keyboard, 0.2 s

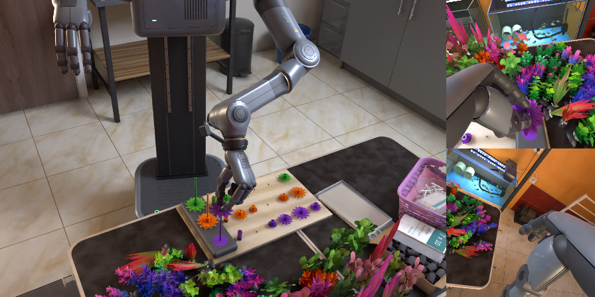R -291 414 883, 0 100 0, 15 0 -99, 96, tips 17 -13 122, 29 106 123, 6 107 125, -18 107 121. L 23 762 791, -41 89 -22, -68 -14 72, 1, tips 16 -34 124, 24 -58 125, 6 -44 68, -13 -41 61. Camera 929, 2 60 80, 100 -3 0

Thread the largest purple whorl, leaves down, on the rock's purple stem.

L> f5 x1
